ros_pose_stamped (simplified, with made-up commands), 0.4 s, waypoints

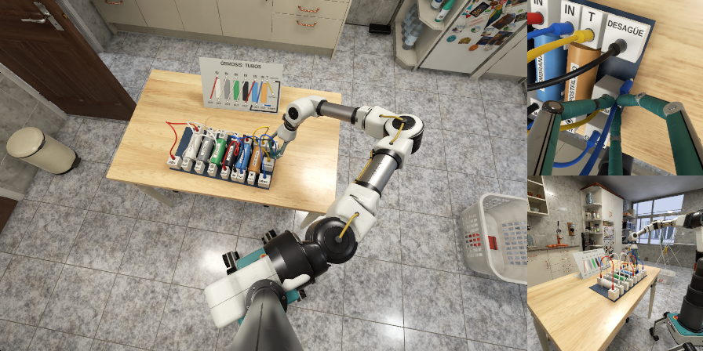R 473 -297 101, -2 34 -94, -79 -58 -19, 3, tips 0 -7 200, 8 5 201, -7 5 200. Base. Camera 45 -35 1123, 32 -15 -93, -44 -90 0
pose: {position: {x: 0.4728, y: -0.2966, z: 0.1012}, orientation: {x: -0.885, y: 0.433, z: 0.086, w: 0.148}}
gripper: {position: 0.0033}
thumb: {thumb_x: 0.0000, thumb_y: -0.0070, thumb_z: 0.2003}
index: {index_x: 0.0076, index_y: 0.0047, index_z: 0.2012}
middle: {middle_x: -0.0068, middle_y: 0.0046, middle_z: 0.2004}
base: {forward: 0.0000, left: 0.0000, turn_left: 0.000}

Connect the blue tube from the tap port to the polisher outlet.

pose: {position: {x: 0.4599, y: -0.3071, z: 0.1598}, orientation: {x: -0.892, y: 0.436, z: 0.059, w: 0.101}}
gripper: {position: 0.0229}
thumb: {thumb_x: 0.0000, thumb_y: 0.0142, thumb_z: 0.1917}
index: {index_x: -0.0179, index_y: -0.0097, index_z: 0.1884}
middle: {middle_x: 0.0169, middle_y: -0.0098, middle_z: 0.1888}
base: {forward: 0.0001, left: 0.0000, turn_left: 0.000}
